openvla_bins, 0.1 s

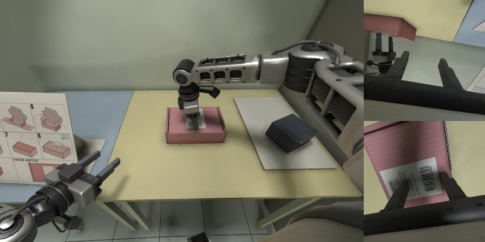R 53 -4 592, 21 66 72, 1 73 -68, 66. L -219 110 431, 33 -39 86, -94 -25 24, 60. Base. Head -19 46. Camera 504, 0 -70 -71

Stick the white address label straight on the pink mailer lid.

128 121 136 128 128 128 153 128 128 128 128 128 128 140 128 128 128 128 128
